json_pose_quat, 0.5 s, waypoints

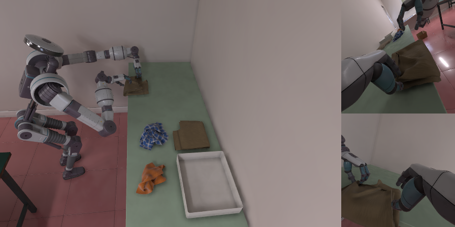R 692 9 125, 56 14 -82, 81 -31 50, 52, tips 21 22 153, 30 94 154, 6 94 155. L 885 202 39, -3 -24 -97, 9 97 -24, 24, tips 21 -36 153, 30 -80 155, 6 -80 154. Base. Camera 188 -1650 1371, 38 62 -69, 88 -47 6
{"right": {"position": [0.692, 0.009, 0.125], "rotation": [0.119, 0.760, 0.576, 0.277], "gripper": 0.052, "thumb": [0.021, 0.022, 0.153], "index": [0.030, 0.094, 0.154], "middle": [0.006, 0.094, 0.155]}, "left": {"position": [0.885, 0.202, 0.039], "rotation": [0.009, -0.049, -0.991, 0.122], "gripper": 0.024, "thumb": [0.021, -0.036, 0.153], "index": [0.030, -0.080, 0.155], "middle": [0.006, -0.080, 0.154]}, "base": [0.000, 0.000, 0.000]}

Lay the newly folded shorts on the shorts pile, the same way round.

{"right": {"position": [0.691, 0.011, 0.124], "gripper": 0.054, "middle": [0.006, 0.095, 0.155]}, "left": {"position": [0.886, 0.205, 0.051], "rotation": [0.004, -0.036, -0.992, 0.120], "gripper": 0.029, "thumb": [0.022, -0.033, 0.153], "index": [0.030, -0.082, 0.155], "middle": [0.006, -0.082, 0.154]}}
